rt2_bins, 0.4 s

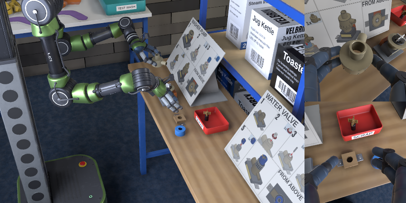R 556 -358 957, 64 -19 -74, -22 -97 6, 61, tips 0 -40 145, 12 38 147, -12 38 146. L 585 -5 977, 65 -48 -59, -59 -81 0, 48, tips 0 34 145, 12 -31 146, -12 -31 146. Base. Camera 54 -1584 1904, 25 78 -58, 95 -31 -1

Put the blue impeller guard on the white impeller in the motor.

0 123 92 111 110 105 178 131 128 128 128 128 128 128 128 128 128 128 128 128 128 128 128 189 128 128 128 128 128 128 128 128 128 128 128 128
